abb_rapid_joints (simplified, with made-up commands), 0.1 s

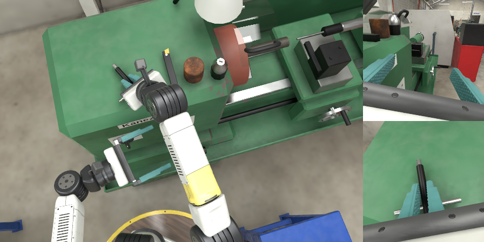R joints -43 33 14 46 0 66 161, 519 391 419, 23 66 -71, 94 -34 0, 15. L joints 25 -31 -21 136 74 72 56, 396 225 370, 82 -56 -7, -57 -80 -21, 110. Camera 258 66 1275, 26 15 -96, 48 -88 0
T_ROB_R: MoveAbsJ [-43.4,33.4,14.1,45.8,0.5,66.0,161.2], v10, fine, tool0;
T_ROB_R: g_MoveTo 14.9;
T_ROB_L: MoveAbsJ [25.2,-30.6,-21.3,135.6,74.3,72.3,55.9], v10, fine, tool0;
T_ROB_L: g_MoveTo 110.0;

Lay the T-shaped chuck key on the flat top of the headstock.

T_ROB_R: MoveAbsJ [-42.9,32.2,14.1,49.6,0.7,63.1,160.8], v200, fine, tool0;
T_ROB_R: g_MoveTo 41.9;
